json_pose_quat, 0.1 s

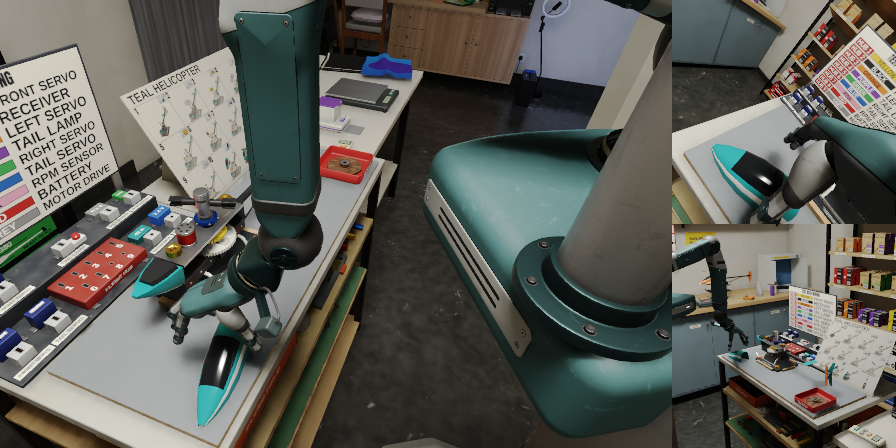R 190 445 88, 0 0 -100, 31 95 0, 96, tips 15 -12 123, 21 105 124, 4 105 126. Base. Camera -188 359 604, 76 -17 -63, -18 -98 5
{"arm": {"position": [0.190, 0.445, 0.088], "rotation": [0.001, 0.156, 0.988, 0.000], "gripper": 0.096, "thumb": [0.015, -0.012, 0.123], "index": [0.021, 0.105, 0.124], "middle": [0.004, 0.105, 0.126]}, "base": [0.000, 0.000, 0.000]}

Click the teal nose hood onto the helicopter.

{"arm": {"position": [0.190, 0.442, 0.058], "rotation": [0.002, 0.160, 0.987, -0.001], "gripper": 0.077, "thumb": [0.015, 0.002, 0.124], "index": [0.021, 0.092, 0.126], "middle": [0.004, 0.093, 0.125]}}
